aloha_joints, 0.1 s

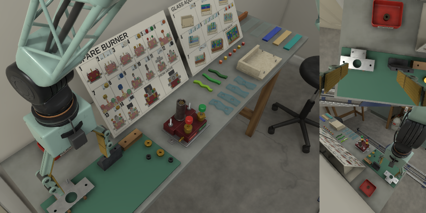R joints -11 42 98 -1 40 12, 816 155 102, -1 -1 -100, 0 -100 1, 143. Torso joints 147. Camera 408 293 753, 46 -51 -73, -74 -67 0
[-0.199, 0.740, 1.712, -0.018, 0.701, 0.215, 0.81, 0.147]

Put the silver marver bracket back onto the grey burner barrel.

[-0.239, 0.780, 1.697, 0.001, 0.663, 0.238, 0.81, 0.147]
